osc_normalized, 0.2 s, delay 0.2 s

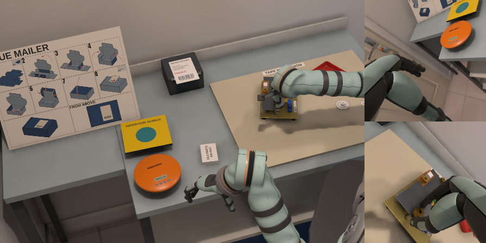R 374 -385 68, 0 0 -100, 43 -90 0, 12, tips 13 22 105, 13 57 106, 6 37 62. L 391 102 194, 0 0 -100, -100 0 0, 81, tips 13 10 103, 18 -89 104, 3 -89 105. Base. Camera 83 775 1222, 33 -62 -71, -92 -39 -8

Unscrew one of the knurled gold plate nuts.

[0.002, 0.000, 0.001, -0.006, 0.000, 0.006, 0.92, 0.001, 0.029, 0.000, 0.000, -0.028, 0.000, 0.000, 0.000, 0.000, 0.000, 0.000, 0.000, 0.000, 0.000, 0.000, -1.00, 0.000, 0.000, 0.000, 0.000, 0.000, 0.000, 0.000, 0.000, 0.000, 0.000, 0.000, 0.000]
